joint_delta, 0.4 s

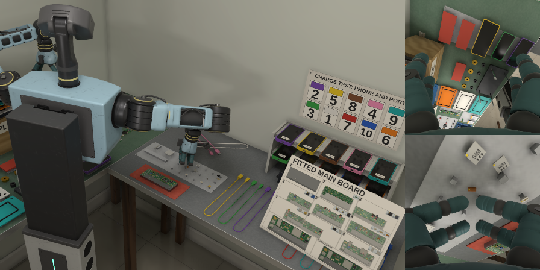R joints 72 58 -107 89 -88 56 9, 443 -287 870, -6 18 -98, -94 -34 0, 7, tips 19 -12 109, 19 11 109, -19 11 109, -19 -11 109. L joints 116 73 -102 113 102 -98 130, 418 319 1177, 0 0 -100, 0 -100 0, 112, tips 19 66 131, 19 -66 131, -19 -66 131, -19 66 131. Torso joints 821. Base. Camera -1015 -670 1982, 83 18 -53, 25 -96 7

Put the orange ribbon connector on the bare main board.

R496502505496512496507499t500500500i500500500m500500500r500500500 B500500500
